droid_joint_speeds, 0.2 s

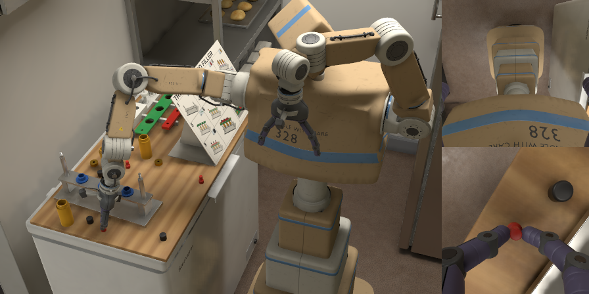R joints -53 128 6 95 -36 0 -84, 371 -585 48, 14 -25 -96, -87 -49 0, 9, tips 0 -13 146, 0 13 147. L joints 167 -14 -126 77 -28 83 -63, 284 -9 434, 0 0 -100, 0 -100 0, 126, tips 0 75 146, 0 -74 147. Torso joints 541. Base. Camera 1434 300 1390, -72 -31 -63, -36 93 -5

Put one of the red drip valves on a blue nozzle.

[0.00, 0.00, 0.00, 0.00, 0.00, 0.00, 0.00, 1.00, 0.000, 0.000, 0.000, 0.000, -0.014, -0.011, 0.00, 0.00, 0.00, 0.00, 0.00, 0.00, 0.00, 0.00, 0.000, 0.000, 0.000, 0.000, 0.000, 0.000, 0.000, 0.000, 0.000, 0.00]
